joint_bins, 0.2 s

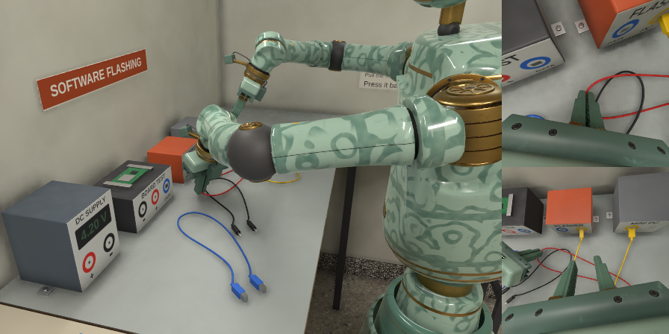R joints 94 47 -77 109 -142 96 21, 578 -189 169, 47 11 -88, 22 -98 -1, 30. L joints 90 12 -94 74 -132 74 12, 612 -6 28, 32 -21 -92, -57 -82 -2, 3. Torso joints 268. Base. Camera 244 851 511, 24 -88 -42, -97 -26 0

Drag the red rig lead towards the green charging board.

128 128 128 128 128 128 128 69 136 140 130 141 129 136 134 0 128 128 128 128
